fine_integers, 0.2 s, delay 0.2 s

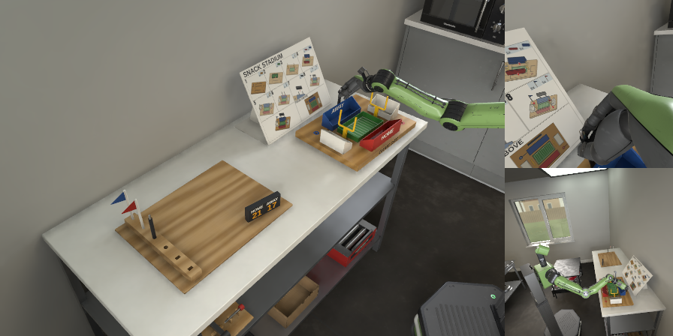R 636 -613 968, 69 -10 -72, -17 -99 -3, 9, tips 15 33 125, 21 57 126, 3 56 126, -12 49 122. Base. Camera 851 987 1917, 7 -75 -65, -100 -9 0
63586,-61262,96832,28683,-2613,11589,876,1484,3283,12485,2065,5739,12627,331,5579,12561,-1238,4908,12154,0,0,0

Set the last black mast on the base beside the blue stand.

63603,-61283,96807,28650,-2633,11564,2364,1480,2778,12482,2019,6608,12620,331,6629,12560,-1238,6203,12149,33,0,3
